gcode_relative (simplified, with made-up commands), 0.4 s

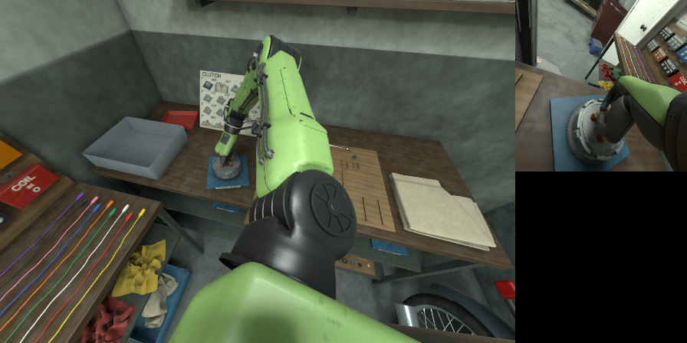R 393 -472 93, 1 -4 -100, 20 98 -4, 0, tips 18 35 106, 19 56 108, 6 44 63, -10 42 56. Base. Head -66 52. Camera 80 -68 661, 25 -56 -79, -91 -41 0

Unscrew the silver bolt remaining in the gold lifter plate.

G91 G1 X0.0 Y0.0 Z0.0 A0.0 B0.0 C0.0 S4.8
M100 (thumb) -0.1 -6.3 2.1
M100 (index) -1.1 11.0 3.0
M100 (middle) 0.0 0.1 2.3
M100 (ring) 0.0 -0.3 1.8
